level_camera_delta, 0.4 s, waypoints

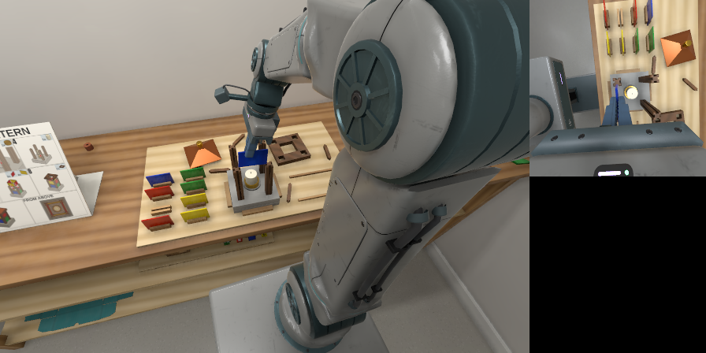R -39 430 423, -25 97 -6, -22 0 98, 3. Camera 682, 0 78 62, 100 0 0

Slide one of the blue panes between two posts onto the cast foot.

R501507500500500498497
